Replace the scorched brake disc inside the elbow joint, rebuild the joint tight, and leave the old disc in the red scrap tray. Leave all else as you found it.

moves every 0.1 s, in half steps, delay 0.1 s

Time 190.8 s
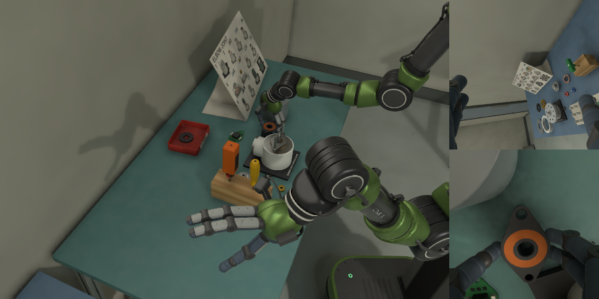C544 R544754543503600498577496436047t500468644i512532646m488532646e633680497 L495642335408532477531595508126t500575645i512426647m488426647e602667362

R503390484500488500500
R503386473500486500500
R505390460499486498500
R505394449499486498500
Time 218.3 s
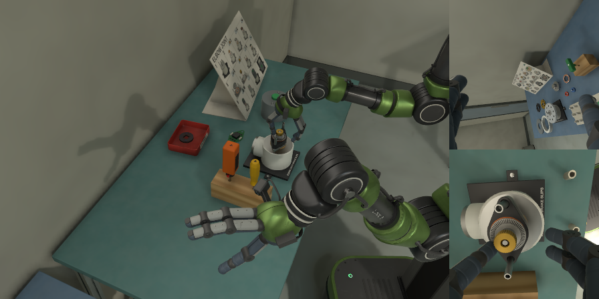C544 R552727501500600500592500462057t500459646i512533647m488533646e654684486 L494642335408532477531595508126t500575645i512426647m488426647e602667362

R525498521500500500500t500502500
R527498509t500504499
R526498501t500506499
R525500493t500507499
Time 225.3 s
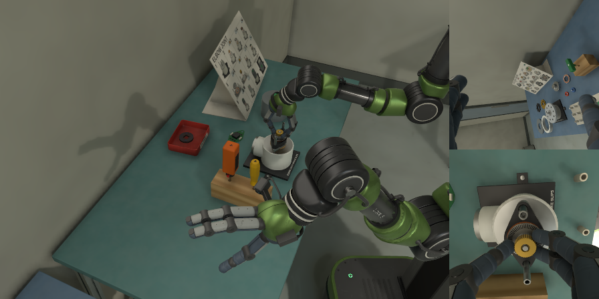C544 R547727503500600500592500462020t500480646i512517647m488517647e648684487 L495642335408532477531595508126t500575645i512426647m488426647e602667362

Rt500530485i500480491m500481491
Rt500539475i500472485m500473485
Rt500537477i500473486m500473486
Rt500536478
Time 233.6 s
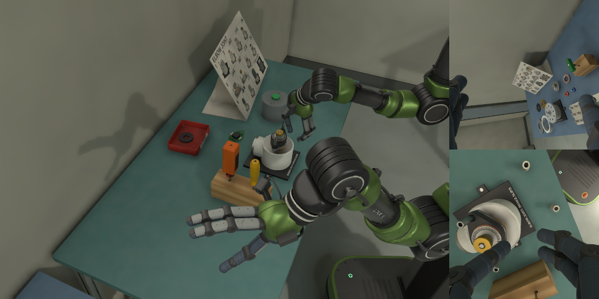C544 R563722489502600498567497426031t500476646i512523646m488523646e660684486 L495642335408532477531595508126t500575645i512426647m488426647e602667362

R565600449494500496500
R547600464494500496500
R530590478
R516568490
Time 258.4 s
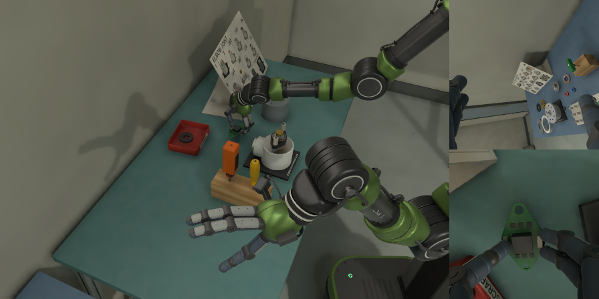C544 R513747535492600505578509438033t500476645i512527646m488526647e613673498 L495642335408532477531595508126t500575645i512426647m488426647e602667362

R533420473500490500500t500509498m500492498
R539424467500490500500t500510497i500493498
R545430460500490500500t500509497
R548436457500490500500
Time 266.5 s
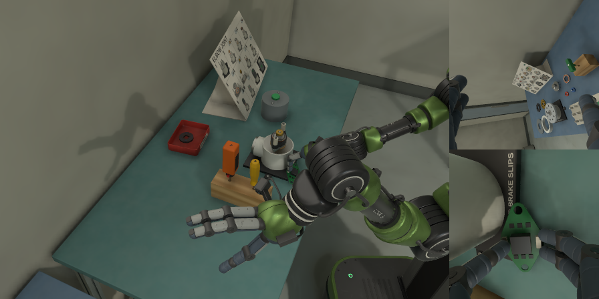C544 R563758484463591517588541475033t500475645i512525647m488525647e677682491 L495642335408532477531595508126t500575645i512426647m488426647e602666362

R504490499
R504488499
R506484498
R506480498
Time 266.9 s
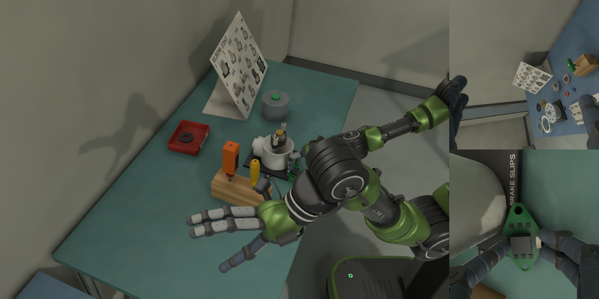C544 R563756484463591517588541475033t500475645i512525647m488525647e678681492 L495642335408532477531595508126t500575645i512426647m488426647e602666362

R508478499
R506480500
R506486500
hold
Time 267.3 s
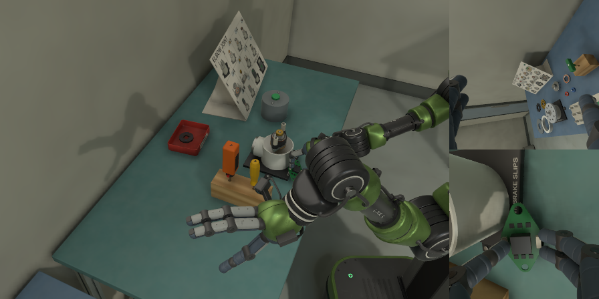C544 R564753484463591518588541475033t500475645i512525647m488525647e679681492 L495642335408532477531595508126t500575645i512426647m488426647e602666362

R502496499
hold
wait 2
R503482501497502499500
R501464502t500517494i500487496m500486496
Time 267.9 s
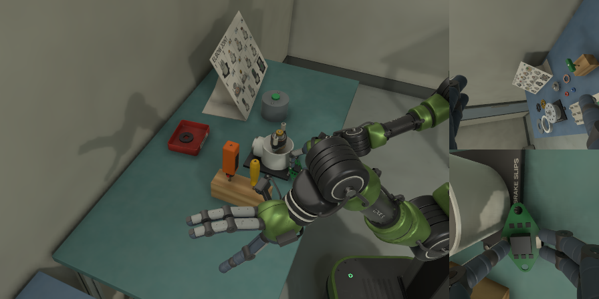C544 R564752484463591517588541475033t500475645i512525647m488525647e679681493 L495642335408532477531595508126t500575645i512426647m488426647e602666362

R501442502496502495500t500516494m500487496
R501428502497502492500t500515495i500488497
R499416503497504491500t500514496i500489497m500488497
R499410503495506491500
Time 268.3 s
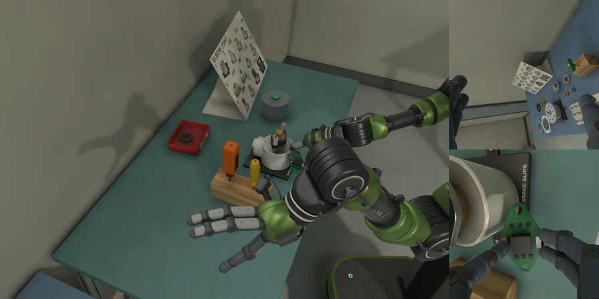C544 R564741484466593516589537472033t500475645i512525647m488525647e681680492 L495642335408532477531595508126t500575645i512426647m488426647e602666362

R498406505494506489500
R496406506494506489500t500513496
R493406509493504488500m500489497
R491406512493506488500
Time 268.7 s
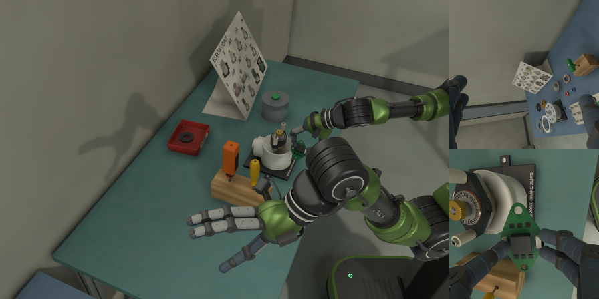C544 R563725485473595514590530468033t500475645i512525647m488525647e679681491 L495642335408532477531595508126t500575645i512426647m488426647e602666362

R488408515493506488500i500490497
R483410519493506488500
R474418528493506488500
R467430539494506489500
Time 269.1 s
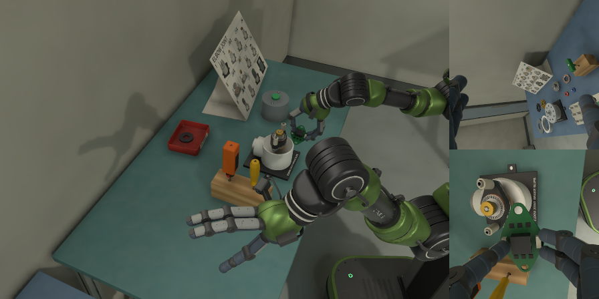C544 R560710488480598510591522464033t500475645i512525647m488525647e670683488 L495642335408532477531595508126t500575645i512426647m488426647e602666362

R459462551494506489500
R452498556494504489500
R454534555494504489500
R458556549497504491500
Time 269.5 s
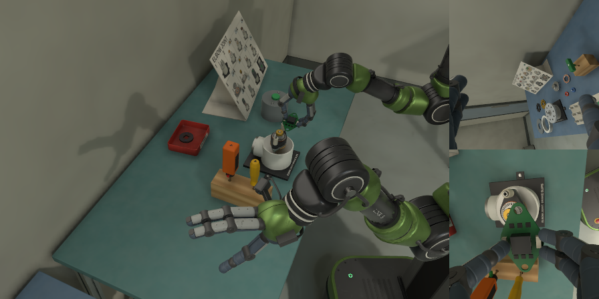C544 R553707496487599507591515460033t500475645i512525647m488525647e657684486 L495642335408532477531595508126t500575645i512426647m488426647e602666362

R469564539497504492500
R480560526498504494500
R490546514
R496530508
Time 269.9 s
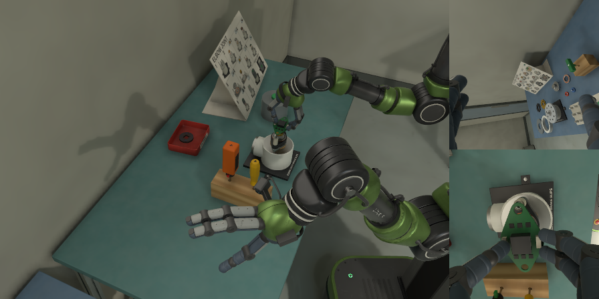C544 R548718502492599505590510458033t500475645i512525647m488525647e653684486 L495642335408532477531595508126t500575645i512426647m488426647e602667362

R501516502
R503506501
hold
hold
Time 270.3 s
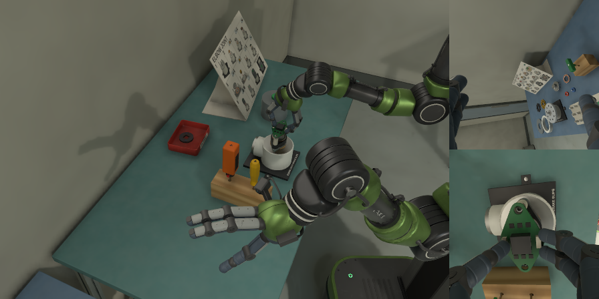C544 R548720502491599506590510458033t500475645i512525647m488525647e653684486 L495642335408532477531595508126t500575645i512426647m488426647e602667362

hold
R503502501497500499500
R503506501496500499500
R503510503
R503510501
hold
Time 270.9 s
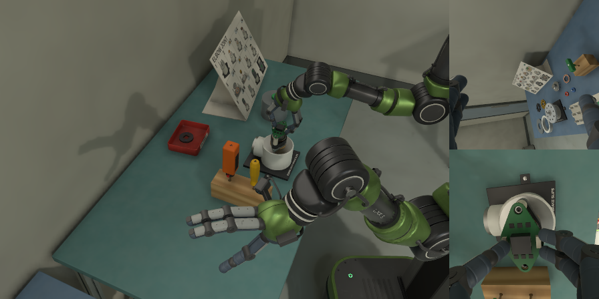C544 R548721502492600504590509458033t500475645i512525647m488525647e653684486 L495642335408532477531595508126t500575645i512426647m488426647e602667362

hold
hold
Rt500512496
Rt500508497i500494498m500493498
Rt500499499i500501499m500501499
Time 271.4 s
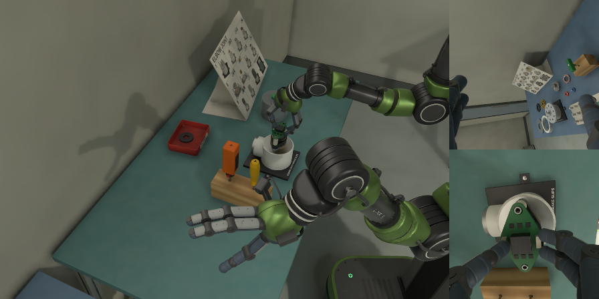C544 R548722502492600504590509458033t500475645i512525646m488525647e653684486 L495642335408532477531595508126t500575645i512426647m488426647e602667362

Rt500493500i500506500m500507500
Rt500492501i500507501m500508500
hold
Ri500503500m500503500
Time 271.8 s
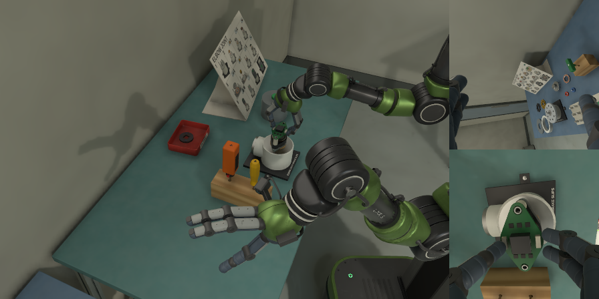C544 R548722502492600504590509458046t500468645i512531647m488531646e653684486 L495642335408532477531595508126t500575645i512426647m488426647e602667362

Rt500499500
R503498501
R503488501
R503478501
R503478501
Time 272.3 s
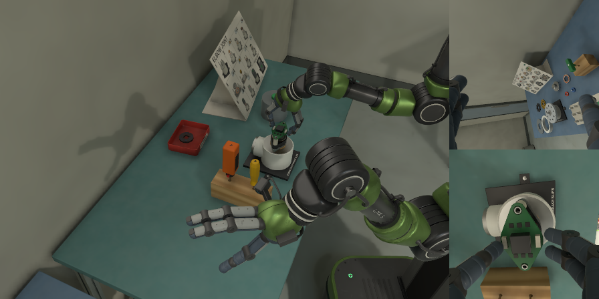C544 R548720502492600504590509458048t500467645i512532646m488532646e653684486 L495642335408532477531595508126t500575645i512426647m488426647e602667362

hold
hold
hold
R502502516500504500500t500496500i500504500m500504500
R503506537499506498500t500487500i500513500m500513500
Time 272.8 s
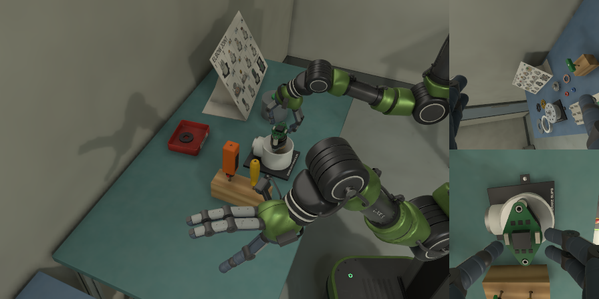C544 R548719502492600504590509458048t500467645i512532646m488532646e653684486 L495642335408532477531595508126t500575645i512426647m488426647e602667362

R504510564497510499500t500480500i500521500m500521500
R506514587497514499500t500475500i500526500m500526500
R506516606497520497500t500474500i500525500m500526500
R508516616499522496500i500518500
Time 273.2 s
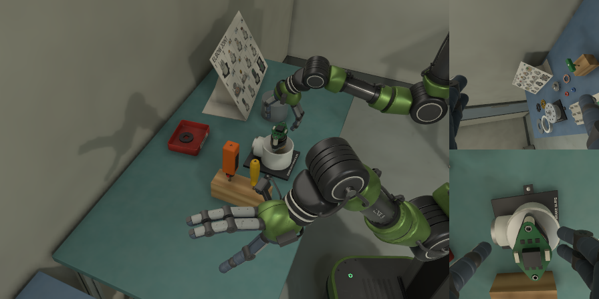C544 R549721513493600503587508452094t500444646i512555647m488555647e651684487 L495642335408532477531595508126t500575645i512426647m488426647e602667362

R508516623499524496500
R509516624499526496500
R508516627499528496500
R507516625499528496500
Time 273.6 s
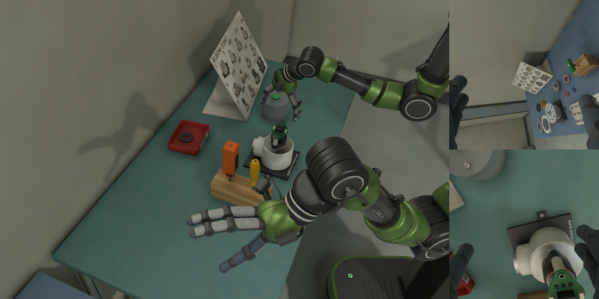C544 R550724534496600502579504439122t500430646i512569647m488568647e644683491 L495642335408532477531595508126t500575645i512426647m488426647e602667362

R509518624499528496500
R509520624497526497500
R509522620499524496500
R508522612499520496500
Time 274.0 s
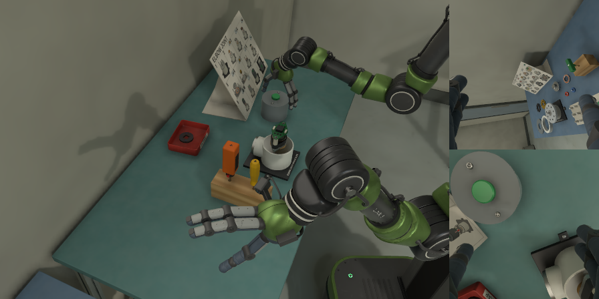C544 R551727556498600500569501427122t500430646i512569647m488568647e636681499 L495642335408532477531595508126t500575645i512426647m488426647e602667362

R507524591499516498500
R507526568499512498500
R505524538
R504518516
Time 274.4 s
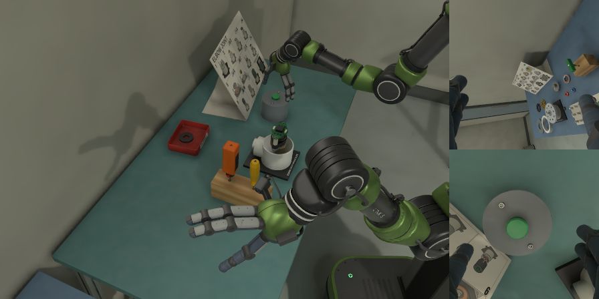C544 R552732571500600499562499421122t500430646i512569647m488568647e631678506 L495642336408532477531595508126t500575645i512426647m488426647e602667362

R501510504
R502504499
hold
hold
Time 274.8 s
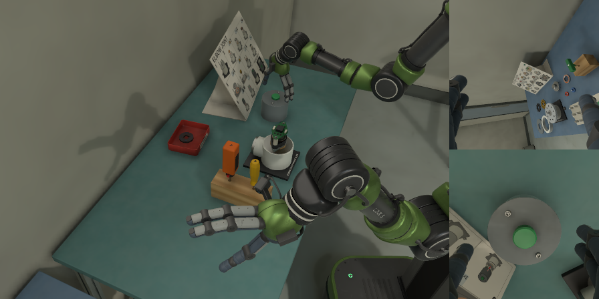C544 R552734572500600499561499421122t500430646i512569647m488568647e631678506 L495642335408532477531595508126t500575645i512426647m488426647e602667362

hold
hold
R501514497
R501528496503502501500
R501540496
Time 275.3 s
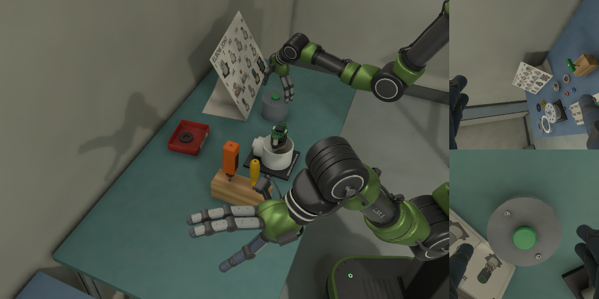C544 R552736572500600499561499421122t500430646i512569647m488568647e631678506 L495642335408532477531595508126t500575645i512426647m488426647e602667362

R501542497
R502540499
R502534499
R502522499
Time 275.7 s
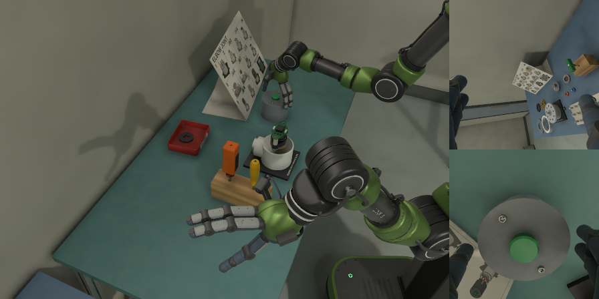C544 R551743572500600500560500420122t500430646i512569647m488568647e631678506 L495642335408532477531595508126t500575645i512426647m488426647e602667362

hold
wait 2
Rt500504500i500497500m500497500
Ri500496500m500496500
Rt500504500m500496500
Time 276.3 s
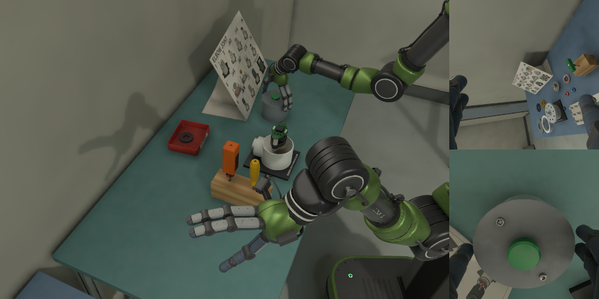C544 R551745572500600500560500420115t500433646i512566647m488565647e631678506 L495642335408532477531595508126t500575645i512426647m488426647e602667362

Rt500504500i500496500m500496500
Rt500504500i500496500m500496500
Rt500504500m500496500
Rt500499500i500497500m500496500
Ri500497500m500501500
Ri500496500
hold
Rt500512502i500493501m500491501
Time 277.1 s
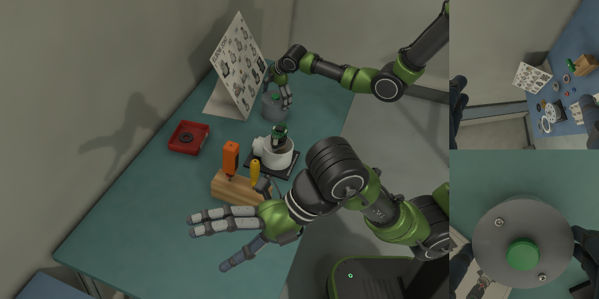C544 R551745572500600500560500420109t500435646i512559647m488562647e631678506 L495642335408532477531595508126t500575645i512426647m488426647e602667362

Rt500526502i500484501m500480501
Rt500536500i500475501m500473501
Rt500533500i500473501
Rt500533499i500471500m500472500
hold
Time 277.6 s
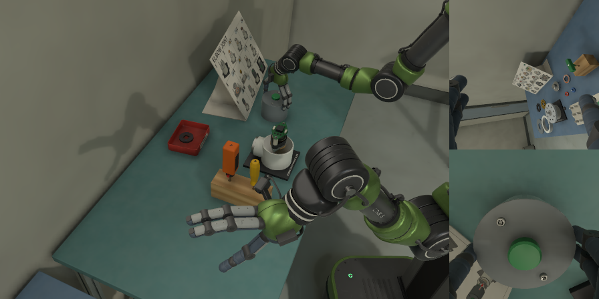C544 R551745572500600500560500420102t500440646i512559647m488559647e631678506 L495642335408532477531595508126t500575645i512426647m488426647e602667362

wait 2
R502496499
R502490499
R502476499
R501460497
R502438487
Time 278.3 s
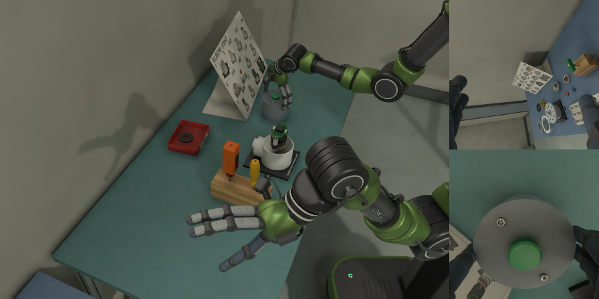C544 R551743572500600500560500420102t500440646i512559647m488559647e631678505 L495642335408532477531595508126t500575645i512426647m488426647e602667362

R501420472
R498406454
R498400435
R497404420
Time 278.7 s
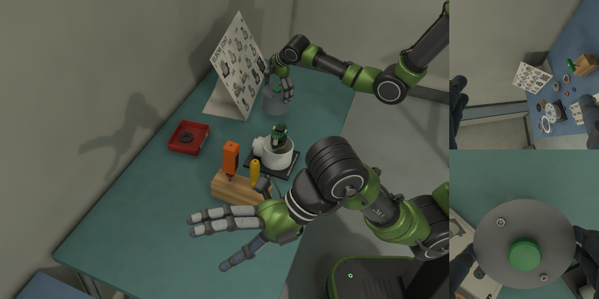C544 R551730567500600501560501420102t500440646i512559647m488559647e633680502 L495642335408532477531595508126t500575645i512426647m488426647e602667362

R497408410
R497416403
R495422398
R494426394
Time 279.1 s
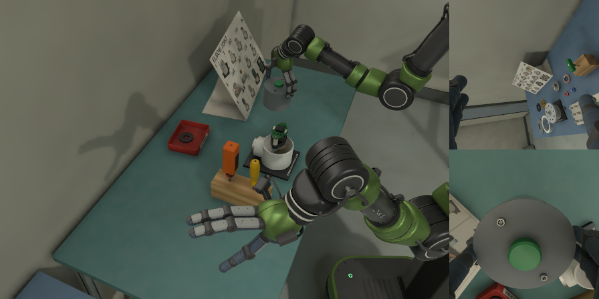C544 R550715552499600501560501420102t500440646i512559647m488559647e635681497 L495642335408532477531595508126t500575645i512426647m488426647e602667362

R495432391
R495436387
R495442385
R493448381
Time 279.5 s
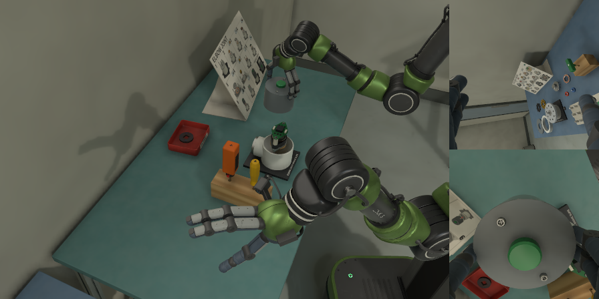C544 R549703533499600501560501420102t500440646i512559647m488559647e635681492 L495642335408532477531595508126t500575645i512426647m488426647e602667362

R495456381
R493470381
R494486389
R497510414
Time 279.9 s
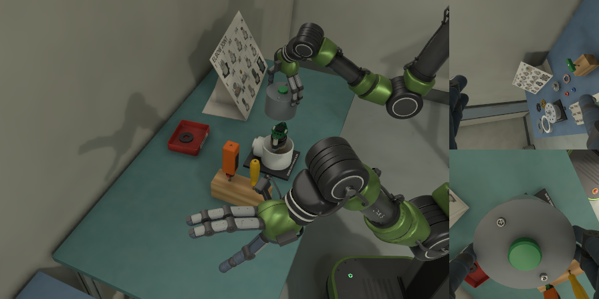C544 R547696513499600501560501420102t500440646i512559647m488559647e634681488 L495642335408532477531595508126t500575645i512426647m488426647e602667362

R499528443500502500500
R502532471
R502526489
hold
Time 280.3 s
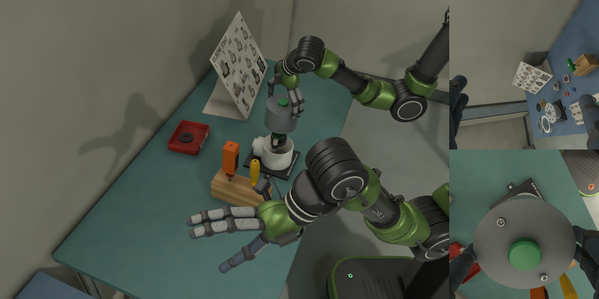C544 R547701503500600501560501420102t500440646i512559647m488559647e636682486 L495642335408532477531595508126t500575645i512426647m488426647e602667362

hold
hold
hold
R503510501497498499500
R503522501
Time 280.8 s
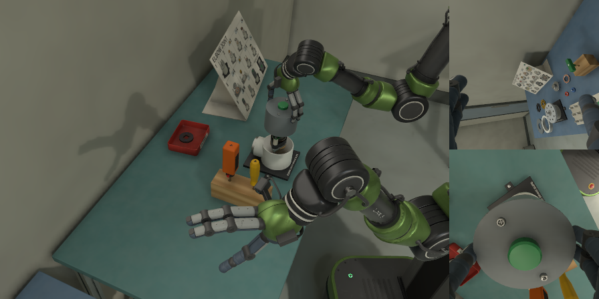C544 R547702503500600501560501420102t500440646i512559647m488559647e637682486 L495642335408532477531595508126t500575645i512426647m488426647e602667362

R503542501497498499500
R503556501
R503568501
R503570501
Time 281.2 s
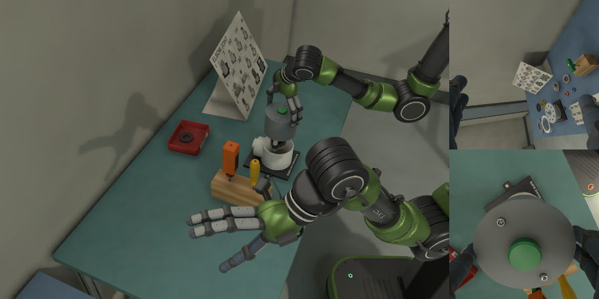C544 R547710503501600499561499420102t500440646i512559647m488559647e639682486 L495642335408532477531595508126t500575645i512426647m488426647e602667362

R503560501
R503548501
R503534501
R503524501
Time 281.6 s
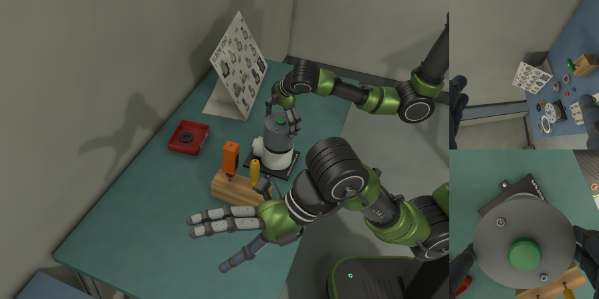C544 R547720503501600499561499420102t500440646i512559647m488559647e642683486 L495642335408532477531595508126t500575645i512426647m488426647e602667362

R502514499
hold
R502500499
hold
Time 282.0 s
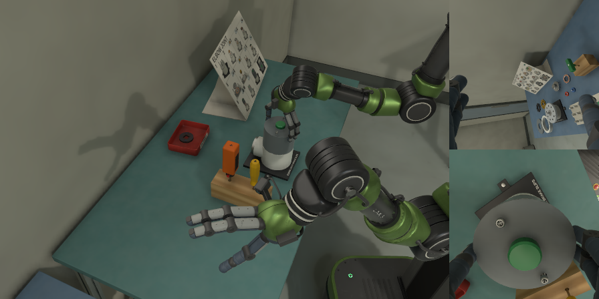C544 R547723503500600499560499420102t500440645i512559647m488559647e642683486 L495642335408532477531595508126t500575645i512426647m488426647e602667362

hold
Rt500516501i500485501m500486501
Rt500501500i500500501m500500501
Rt500499500i500502500m500502500
Rt500498500i500503500m500503500
Rt500497501i500503500m500503500
Rt500494501i500506500m500506500
Ri500504500m500504500
Rt500497500
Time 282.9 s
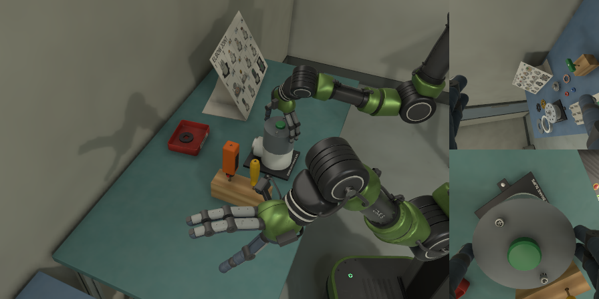C544 R547723503500600499561499420118t500432646i512567647m488567647e642683486 L495642335408532477531595508126t500575645i512426647m488426647e602667362

R503488501
R503470501
R503452501
R503442501
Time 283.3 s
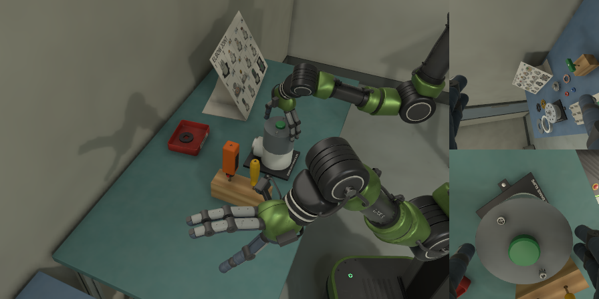C544 R547719503500600499561499420118t500432646i512567647m488567647e642683486 L495642335408532477531595508126t500575645i512426647m488426647e602667362

R503448501
R503468501
R503486501499500498500
hold
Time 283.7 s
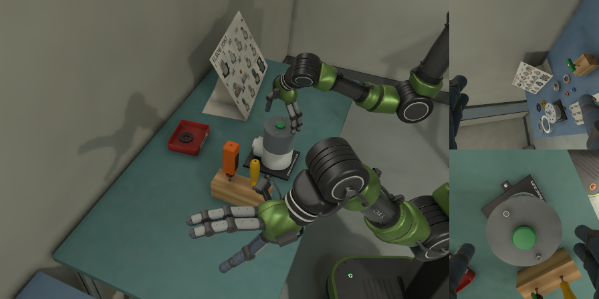C544 R547712503500600499561499420118t500432646i512567647m488567647e640683486 L495642335408532477531595508126t500575645i512426647m488426647e602667362

hold
hold
R487488500501506502500t500508500i500492500m500493500
R471476502499512503500t500512500i500489500m500489500
